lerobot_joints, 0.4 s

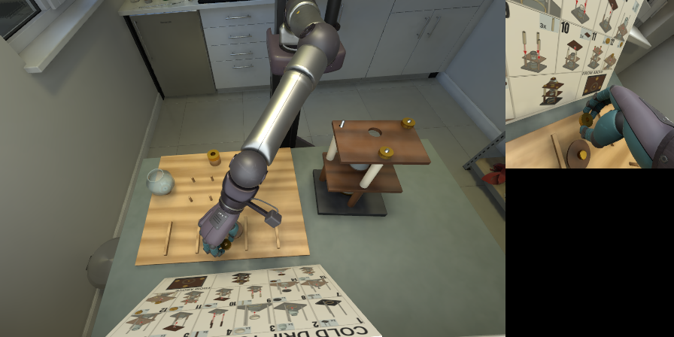R joints 4 80 -50 39 35 40 26, 773 -285 76, 0 0 -100, 64 -77 0, 19, tips 15 28 124, 24 64 125, 6 61 125, -10 42 56, -22 42 51. Torso joints 762. Base. Camera 957 -191 662, -58 -2 -82, 5 100 -5
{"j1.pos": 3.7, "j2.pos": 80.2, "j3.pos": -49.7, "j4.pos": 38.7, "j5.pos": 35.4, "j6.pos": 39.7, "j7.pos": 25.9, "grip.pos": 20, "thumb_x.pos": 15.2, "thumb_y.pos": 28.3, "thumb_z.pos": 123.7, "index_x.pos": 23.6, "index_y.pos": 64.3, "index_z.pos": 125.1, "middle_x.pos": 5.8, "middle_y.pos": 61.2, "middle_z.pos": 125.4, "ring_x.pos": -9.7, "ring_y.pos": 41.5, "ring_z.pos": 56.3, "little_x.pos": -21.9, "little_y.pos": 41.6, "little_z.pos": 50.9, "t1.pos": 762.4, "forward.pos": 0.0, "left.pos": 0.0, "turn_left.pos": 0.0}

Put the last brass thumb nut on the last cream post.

{"j1.pos": 1.0, "j2.pos": 70.6, "j3.pos": -45.2, "j4.pos": 49.5, "j5.pos": 36.5, "j6.pos": 36.6, "j7.pos": 13.4, "grip.pos": 5, "thumb_x.pos": 16.3, "thumb_y.pos": 42.4, "thumb_z.pos": 119.9, "index_x.pos": 22.6, "index_y.pos": 58.3, "index_z.pos": 123.1, "middle_x.pos": 6.2, "middle_y.pos": 54.0, "middle_z.pos": 122.0, "ring_x.pos": -9.8, "ring_y.pos": 43.3, "ring_z.pos": 55.5, "little_x.pos": -21.6, "little_y.pos": 41.6, "little_z.pos": 50.7, "t1.pos": 762.7, "forward.pos": 0.0, "left.pos": -0.2, "turn_left.pos": 0.0}
